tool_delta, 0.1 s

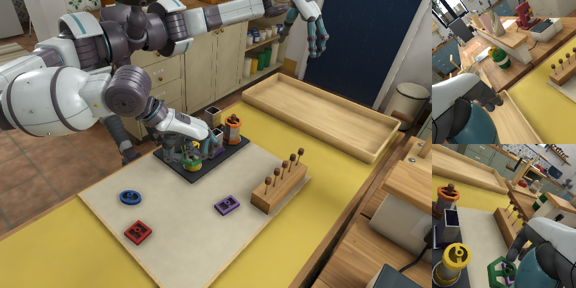R -41 521 548, 4 100 -1, 99 -4 10, 29, tips 24 24 135, 25 92 136, 9 56 79. L 291 356 954, 0 100 0, -62 0 78, 119, tips 21 14 152, 30 -130 154, 6 -130 154. Camera 651, 3 64 76, 100 -4 0

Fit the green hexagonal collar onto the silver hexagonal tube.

R554481498500502492485t500505500i500495498m500500500 L500500500
